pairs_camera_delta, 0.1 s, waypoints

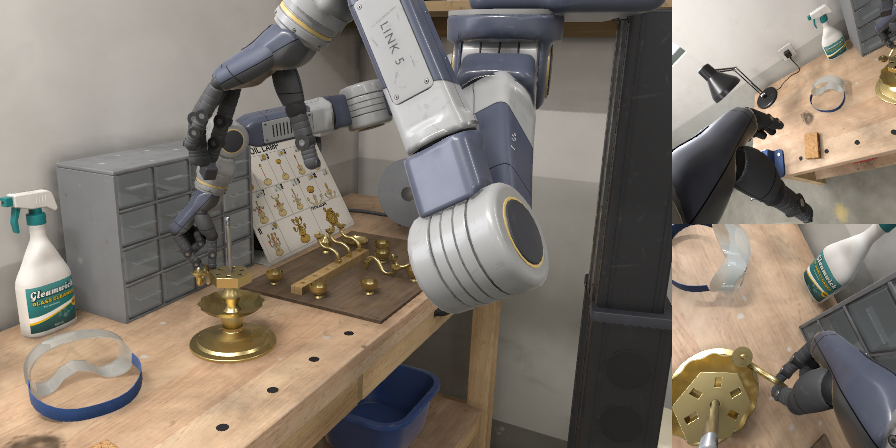R -238 73 1206, 32 92 23, -95 31 7, 0, tips 15 38 124, 17 56 126, 6 45 63, -10 42 56, -22 41 51. L -82 -73 701, 0 96 28, 96 8 -27, 96, tips 15 12 123, 21 -106 124, 4 -106 125, -13 -107 122, -28 -104 102. Base. Camera 536, 0 -96 -28

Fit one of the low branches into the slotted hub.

R: position x=-2 y=-37 z=-11 rotation rx=+0.0 ry=-0.2 rz=+0.1 thumb thumb_x=+2 thumb_y=+22 thumb_z=-9 index index_x=+3 index_y=-24 index_z=-10 middle middle_x=+0 middle_y=+0 middle_z=+0 ring ring_x=+0 ring_y=+0 ring_z=+0 little little_x=+0 little_y=+0 little_z=+0 | L: position x=+0 y=+0 z=+0 rotation rx=+0.0 ry=+0.0 rz=+0.1 | base forward=+0 left=+0 turn_left=+0.0
